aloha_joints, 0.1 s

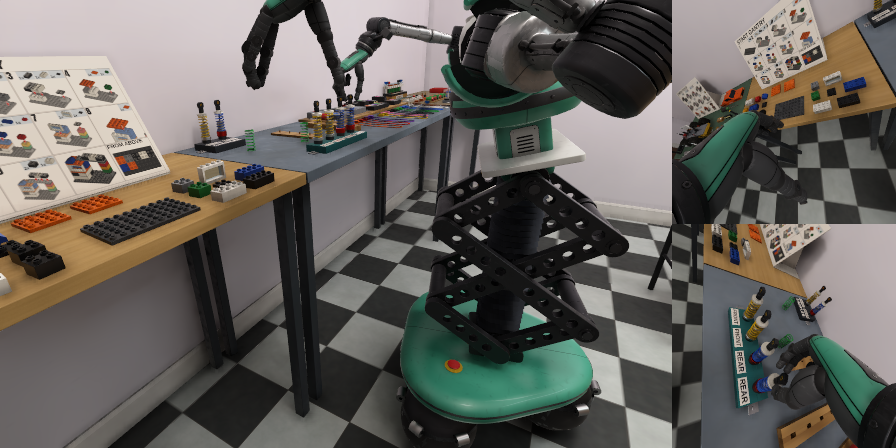R joints 141 82 -113 126 97 -62 8, 468 -232 934, -2 -2 -100, 80 60 -2, 25, tips 14 26 125, 23 67 125, 6 67 126, -10 41 66, -22 39 59. L joints 120 114 -68 130 92 -89 27, 362 431 1021, -1 -1 -100, -98 -19 1, 96, tips 15 12 123, 21 -106 124, 4 -106 125, -13 -107 122, -28 -104 102. Torso joints 147. Base. Camera 139 951 1042, 29 -87 -41, -95 -30 -3
[2.086, 1.986, -1.180, 2.269, 1.612, -1.552, 0.474, 1.00, 0.015, 0.012, 0.123, 0.021, -0.106, 0.124, 0.004, -0.106, 0.125, -0.013, -0.107, 0.122, -0.028, -0.104, 0.102, 2.455, 1.437, -1.967, 2.206, 1.686, -1.086, 0.134, 0.26, 0.014, 0.026, 0.125, 0.023, 0.067, 0.125, 0.006, 0.067, 0.126, -0.010, 0.041, 0.066, -0.022, 0.039, 0.059, 0.147, 0.000, 0.000, 0.000]

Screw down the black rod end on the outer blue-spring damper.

[2.083, 1.986, -1.185, 2.270, 1.608, -1.547, 0.475, 1.00, 0.015, 0.012, 0.123, 0.021, -0.106, 0.124, 0.004, -0.106, 0.125, -0.013, -0.107, 0.122, -0.028, -0.104, 0.102, 2.380, 1.375, -1.936, 2.031, 2.033, -1.123, -0.492, 0.26, 0.014, 0.026, 0.125, 0.023, 0.066, 0.125, 0.006, 0.068, 0.126, -0.010, 0.041, 0.066, -0.021, 0.039, 0.059, 0.148, 0.000, 0.000, 0.000]
